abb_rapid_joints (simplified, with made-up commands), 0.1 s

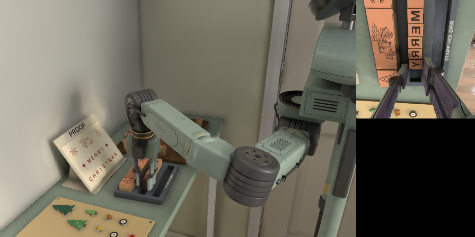R joints -87 98 79 114 78 96 52, 611 214 42, 0 1 -100, -99 -17 0, 28. Torso joints 584. Base. Camera 170 936 633, 38 -82 -42, -91 -42 0
MoveAbsJ [-86.8,98.2,79.3,113.9,78.4,96.4,52.0], v10, fine, tool0;
g_MoveTo 28.1;
Set_torso [584.2];
Set_base [0.0,0.0,0.0];

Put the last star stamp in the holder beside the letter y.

MoveAbsJ [-86.8,98.5,79.0,113.8,78.1,96.5,52.0], v20, fine, tool0;
g_MoveTo 35.9;
